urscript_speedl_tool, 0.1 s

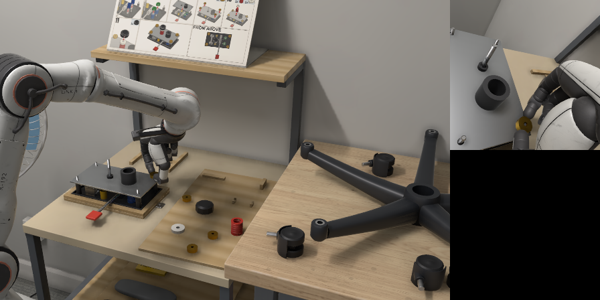R -187 729 1322, -3 100 4, -47 -5 88, 11, tips 26 43 154, 25 87 157, 9 63 100, -14 58 89, -30 57 79. Base. Camera 785, 0 44 90, 100 -1 0

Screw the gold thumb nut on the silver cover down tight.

speedl(in_tool([0.000, 0.000, 0.000, 0.00, 0.00, 0.00]), a=5)
rq_move(226)
set_thumb([-0.052, 0.008, 0.000])
set_index([0.038, -0.004, 0.000])
set_middle([0.000, 0.000, 0.000])
set_ring([0.000, 0.000, 0.000])
set_little([0.000, 0.000, 0.000])
set_base([0.000, 0.000, 0.00])
